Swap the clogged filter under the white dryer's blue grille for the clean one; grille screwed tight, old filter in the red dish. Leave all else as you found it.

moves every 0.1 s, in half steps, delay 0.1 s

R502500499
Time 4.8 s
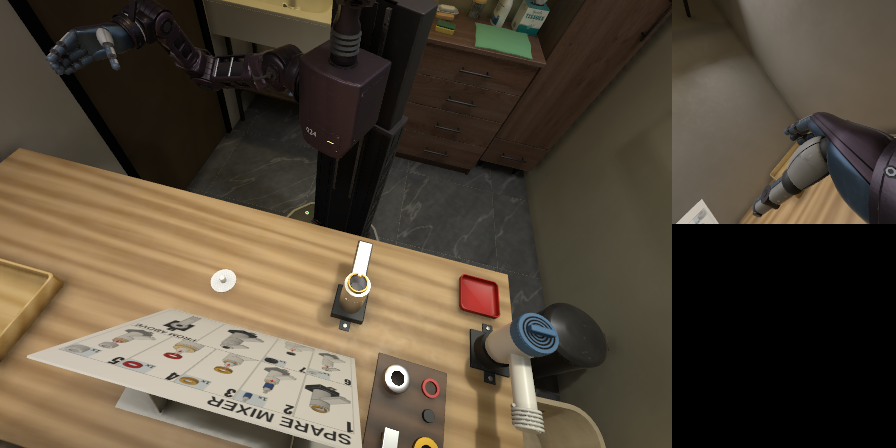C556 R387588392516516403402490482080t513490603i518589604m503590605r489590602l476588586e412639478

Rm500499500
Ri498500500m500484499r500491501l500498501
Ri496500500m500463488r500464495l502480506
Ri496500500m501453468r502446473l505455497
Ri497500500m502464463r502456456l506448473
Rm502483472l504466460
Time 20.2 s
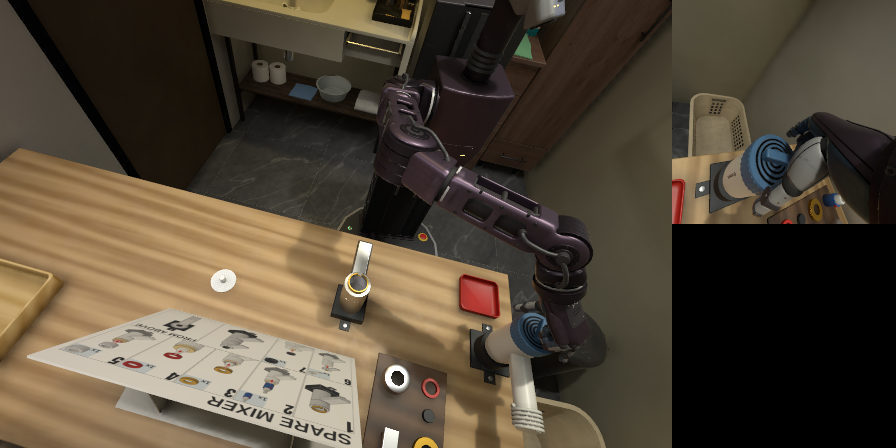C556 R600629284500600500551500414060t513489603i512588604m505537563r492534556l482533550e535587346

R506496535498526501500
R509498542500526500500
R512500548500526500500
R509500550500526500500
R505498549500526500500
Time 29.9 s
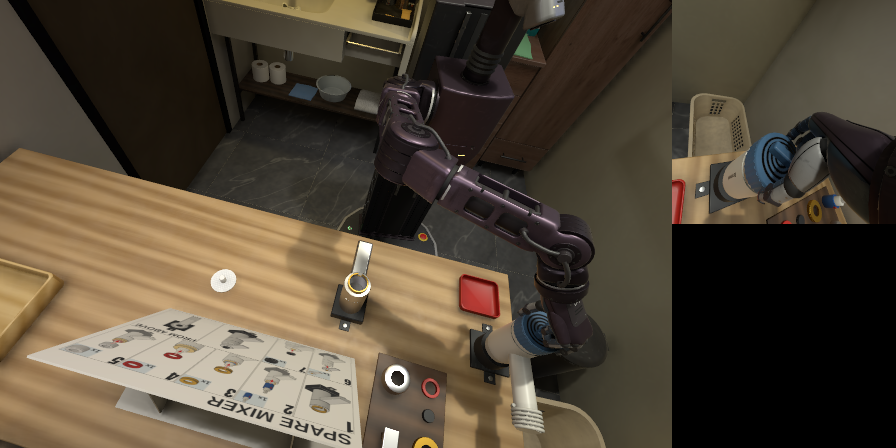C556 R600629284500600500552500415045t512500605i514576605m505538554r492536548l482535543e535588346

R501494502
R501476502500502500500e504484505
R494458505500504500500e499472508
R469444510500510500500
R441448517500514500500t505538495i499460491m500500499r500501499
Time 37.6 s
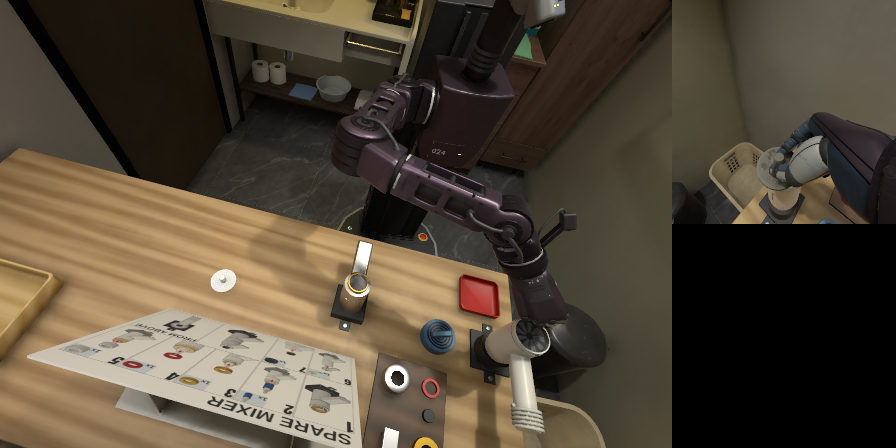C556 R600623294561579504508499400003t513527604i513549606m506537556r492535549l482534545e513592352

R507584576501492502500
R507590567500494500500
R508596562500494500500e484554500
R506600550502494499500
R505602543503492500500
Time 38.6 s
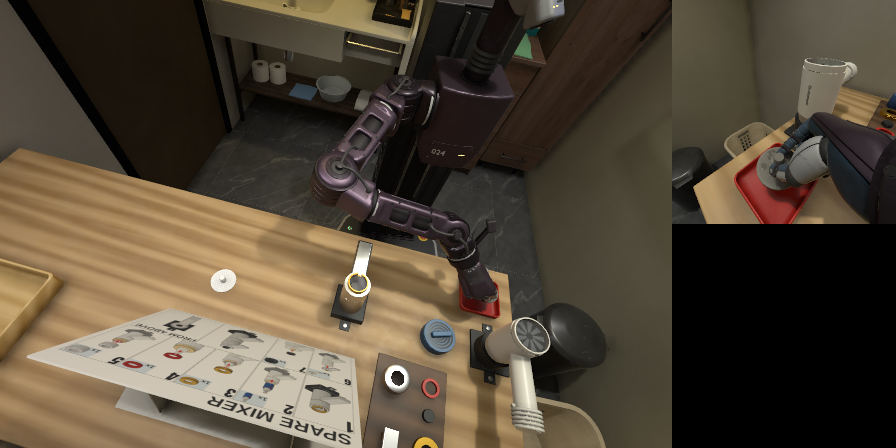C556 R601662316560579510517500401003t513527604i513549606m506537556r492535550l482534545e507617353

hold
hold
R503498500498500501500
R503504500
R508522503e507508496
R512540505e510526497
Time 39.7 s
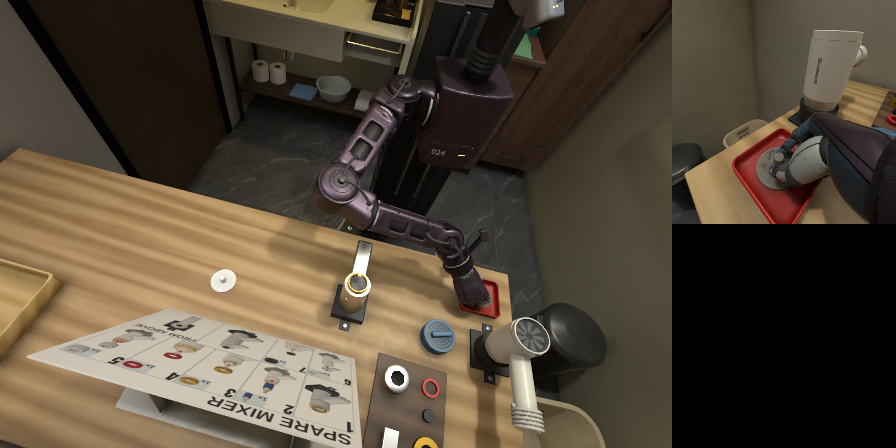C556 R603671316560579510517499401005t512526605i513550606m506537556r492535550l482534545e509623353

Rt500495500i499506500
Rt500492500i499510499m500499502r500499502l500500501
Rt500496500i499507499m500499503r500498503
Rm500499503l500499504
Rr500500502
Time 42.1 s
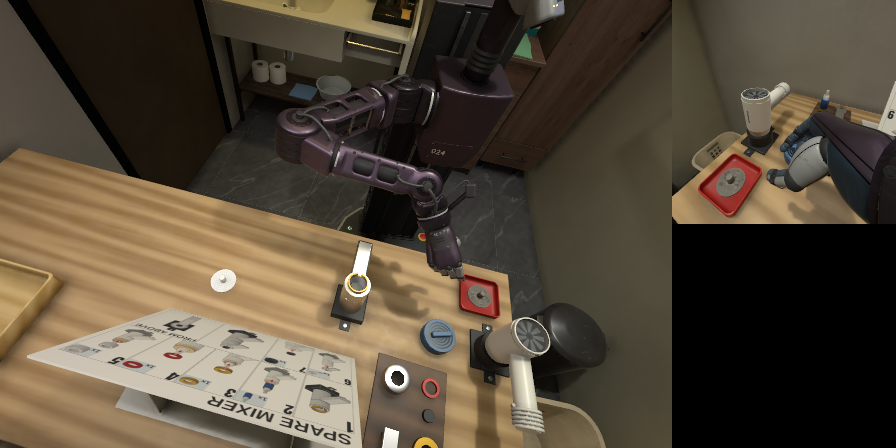C556 R570639319560579491486499401015t512520605i512559605m506536562r492533555l482533550e483603377

R384482512501524502500
R384486512501524502500
R383490511500524500500
R381492512500526500500
R383498513500526500500
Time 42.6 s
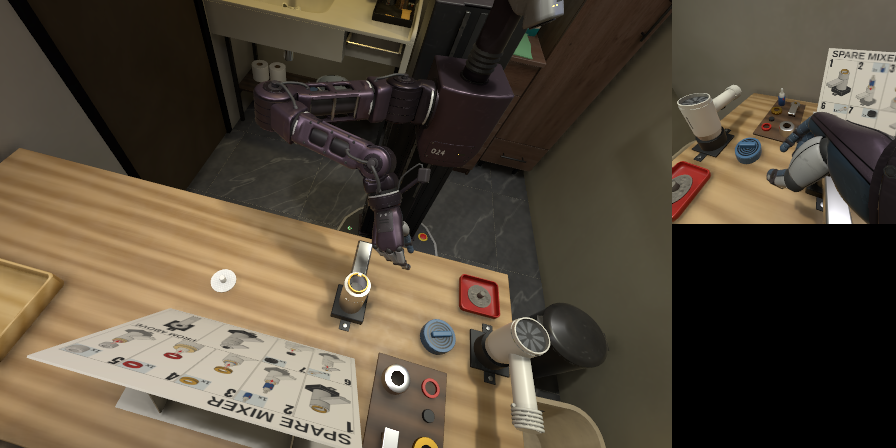C556 R538635322557579477464500407015t512520605i512559605m506536562r492533555l482533550e473606401

R384500512501524502500
R384504512501524502500
R383504511501524502500
R383508511500524500500
R383512511500524500500
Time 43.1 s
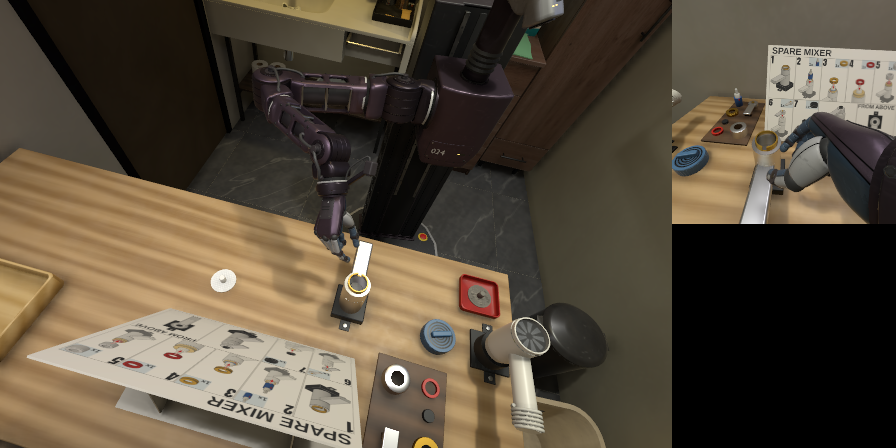C556 R511636324552579468447500415015t512520605i512559605m506536562r492533555l482533550e470610420

R383514511498526501500
R384516509501526502500
R387518510501524502500
R387522510501524502500
R387526510498526501500
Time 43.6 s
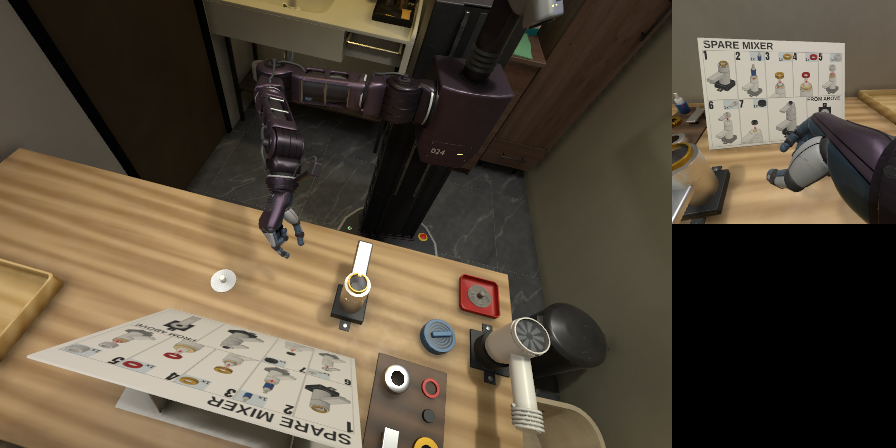C556 R479640327543579457430500429015t512520605i512559605m506536562r492533555l482533550e471612430

R387530510498526501500
R389536508500526500500
R390540507501526502500
R396548505501524502500
R400558504501524502500
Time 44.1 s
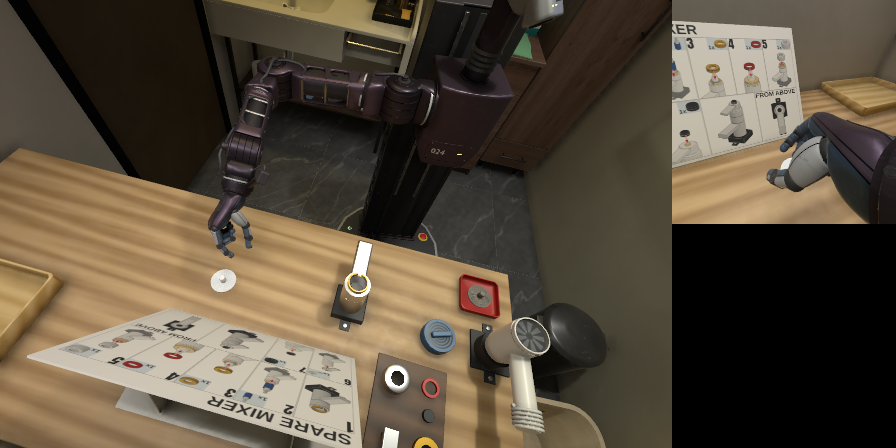C556 R451650329533579449416500445015t512520605i512559605m506536562r492533555l482533550e471611430

R422564501498522501500
R451566498498520501500
R476550497
R495524497501506502500
hold
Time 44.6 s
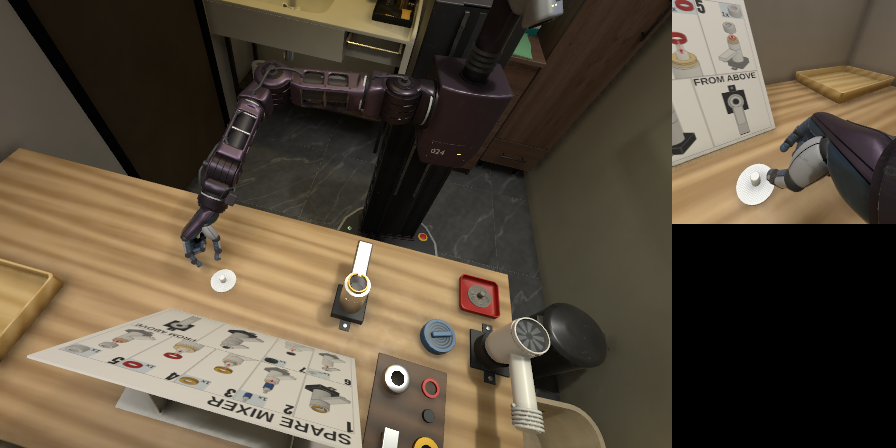C556 R439662328527579445410500456015t512520605i512559605m506536562r492533555l482533550e471612425

R503498500
hold
R502500499
R506502498t500502500
R520510496t501506499i501495499m500500499r500501499l500500499
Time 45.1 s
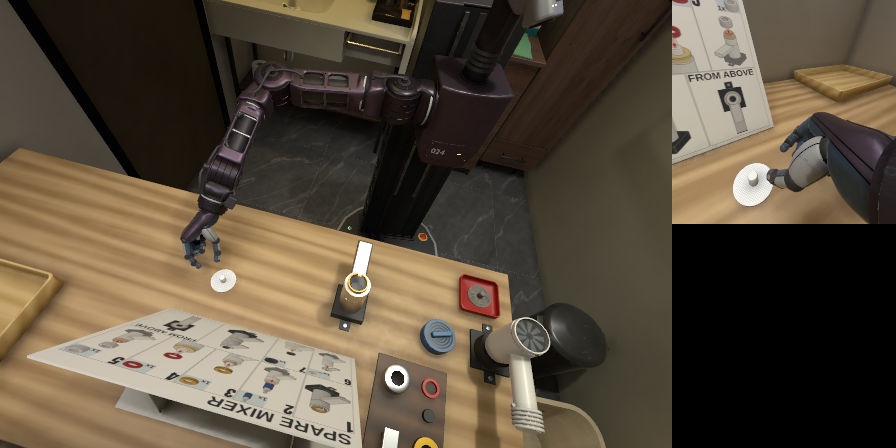C556 R439663328526580445410500457014t512521605i512559605m506536562r492533555l482533550e471612425

R533520490499500498500t500501500i501500500m499500501r500501501l500500501
R537534479t500505499i501495499m499500500r500501500l500500499
R531542468t500498501i500500501m500500501r500500501l500500501
R521536472t500498500
R513526484
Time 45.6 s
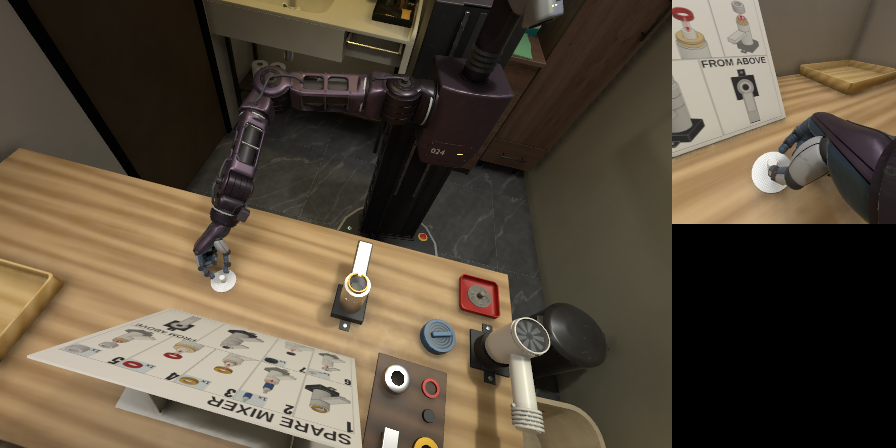C556 R445670323527579445410500457011t513523605i513557605m505536562r492534555l482533550e470613419

R506512495
hold
hold
Rt500505500i500494500
hold
Ri500494499
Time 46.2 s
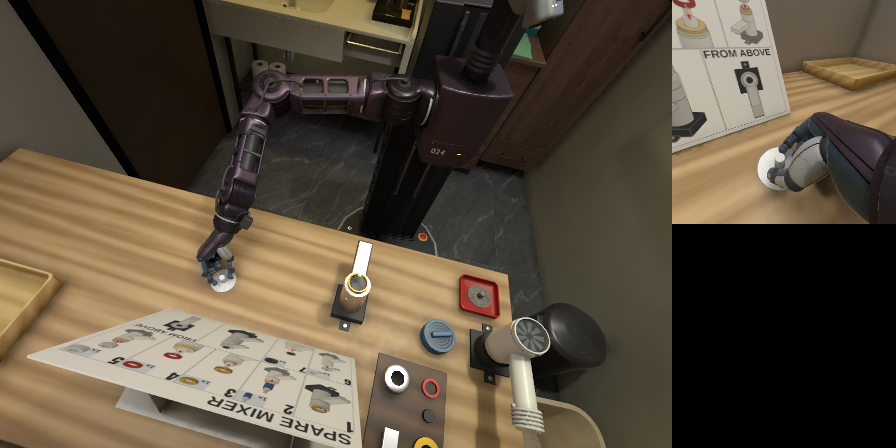C556 R446672323527579445410500457008t513524604i513553606m506536562r492534556l482533550e470614418

Rt500504500i501493499
Rt500503500i501494500
Rt499500500i500501500
Rt500504499i500497499m500500499r499500499l500500499
Rt500505498i500496498m500500498r499500497l501500498
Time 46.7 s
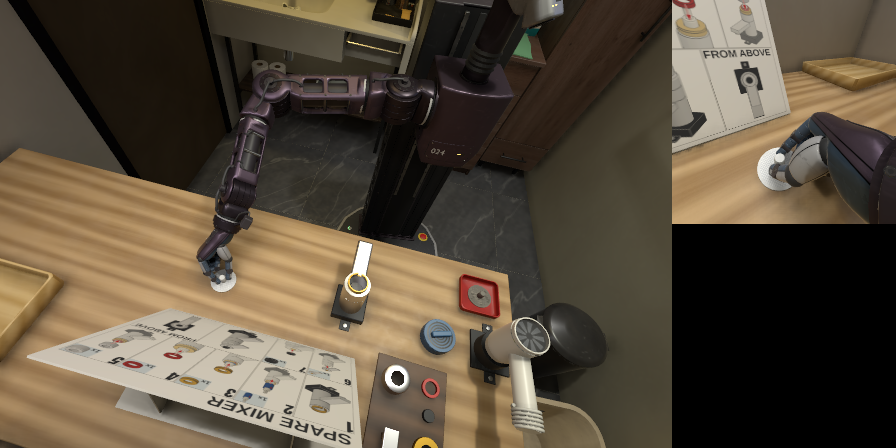C556 R446672323527579445410500457004t512526605i513550605m506536562r492534555l482533550e470614418

Rt501506498i501494498m500500497
Rm500500497l501500498
Rm500500497r500500498l500500498
Rr500500498
Rt501506499m500500498l500501498
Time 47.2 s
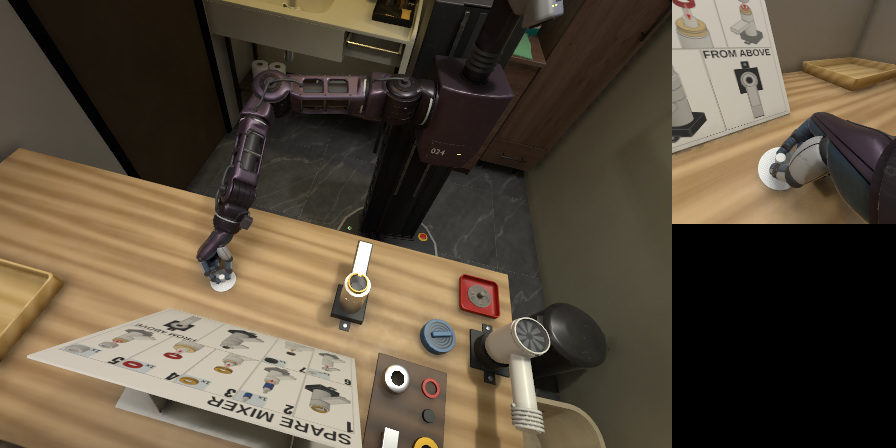C556 R446672323527579445410500457003t513527604i514549605m506536558r491534551l482533547e470614418

Rr500501498
Rm500501498
hold
R502498499
hold
hold
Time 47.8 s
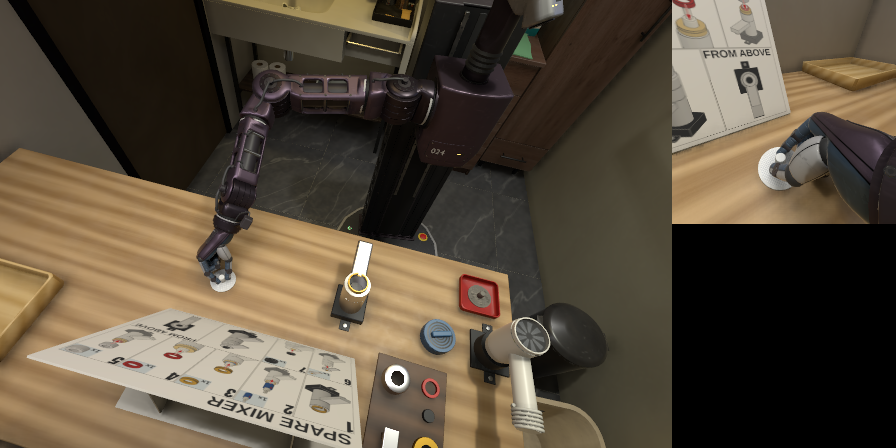C556 R446672322527579445410500457003t513528604i514549605m506537556r491535550l482534546e470614418

hold
R504478499
R507454499
R520424496500492500500
R539408490500484500500
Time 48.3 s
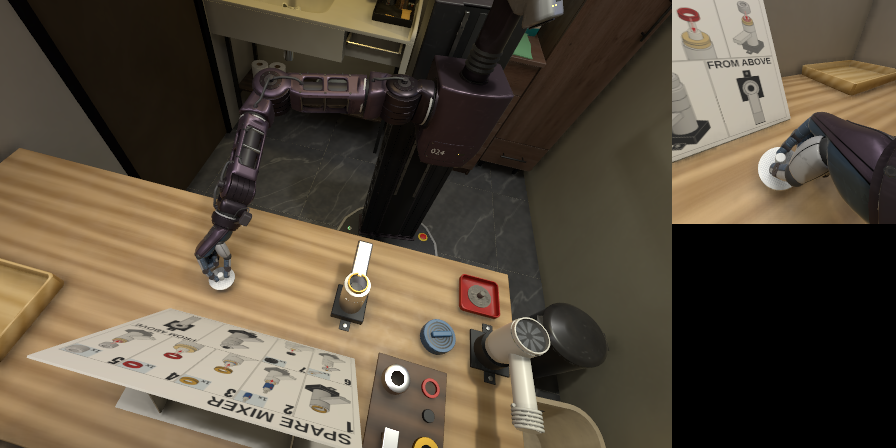C556 R448662322528579446411500454003t513528604i514549605m506537556r491535550l482534546e470613420

R562406484500478500500
R581416478500476500500
R596426473500474500500
R603436473500474500500
R609446470500474500500
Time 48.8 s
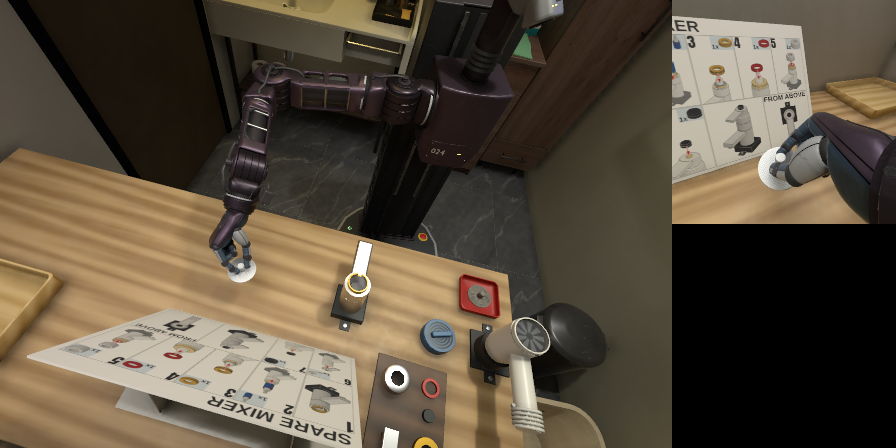C556 R469643317538579453422500437003t513528604i514549605m506537556r491535550l482534546e470611421

R612452470500474500500
R613456469500476500500
R612462470500476500500
R613464469499476498500
R616468469499474498500
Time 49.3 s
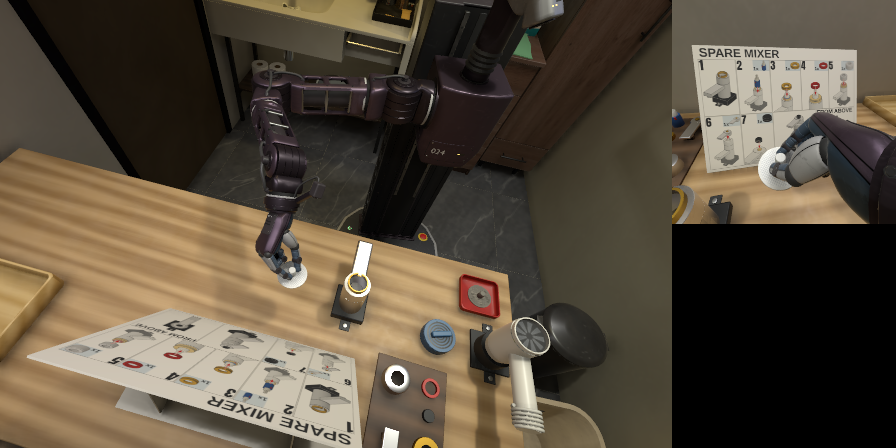C556 R497633309547579461437500423003t513528604i514549605m506537556r491535550l482534546e471610410

R617468468500474500500
R619472470500476500500e517478433
R617474471500476500500e520472431
R619474470500476500500
R619478470500474500500
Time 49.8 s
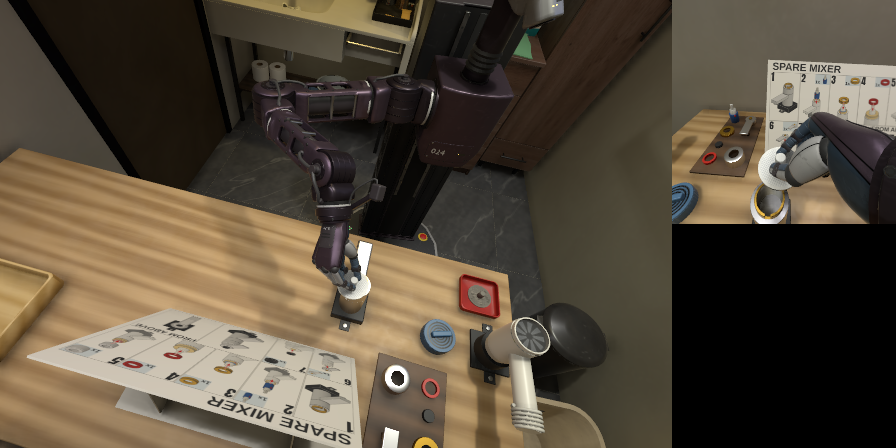C556 R526627302554579472454500411003t513528604i514549605m506537556r491535550l482534546e475605393

R617480468500476500500
R617482468499476498500
R620484468499476498500e547480423
R622486470499474498500
R619488470500476500500
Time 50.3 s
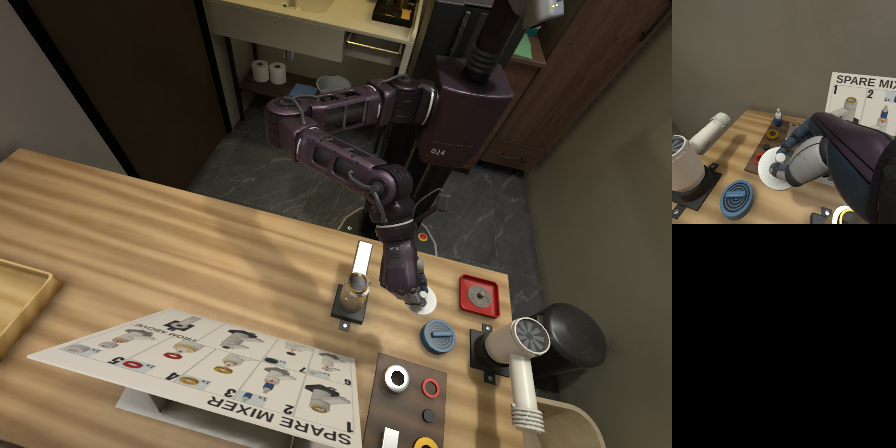C556 R555623294559579484474500403003t513528604i514549605m506537556r491535550l482534546e486601373

R619490470500476500500
R622492470500476500500
R620494471498476501500
R619498470497476500500e581494438
R617504471499478498500e584496444
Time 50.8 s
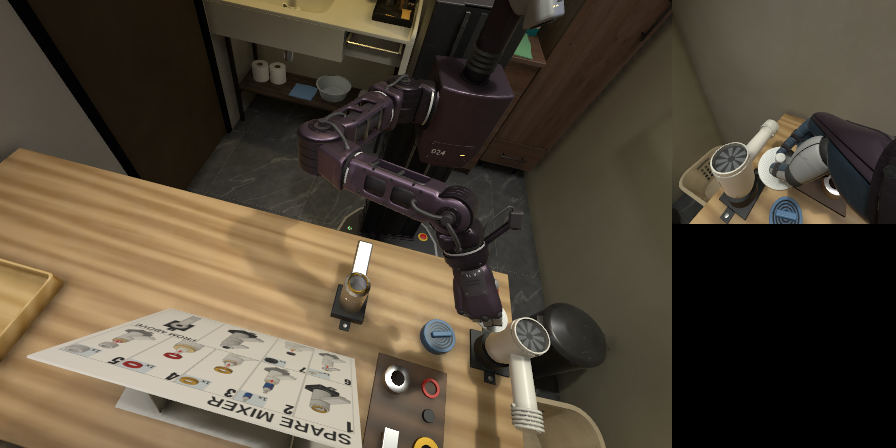C556 R584622287561579496494500400003t513528604i514549605m506537556r491535550l482534546e504600356

R610510472499478498500
R587522478500482500500
R556530486500488500500
R525522495499494498500
R508508501
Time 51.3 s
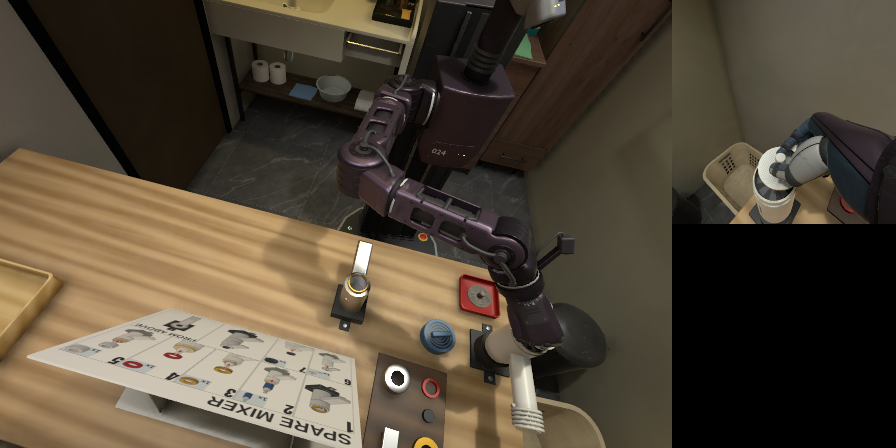C556 R599627283561579504506500400003t513528604i514549605m506537556r491535550l482534546e519602347

hold
hold
hold
R504514505
R505528506
R505534506
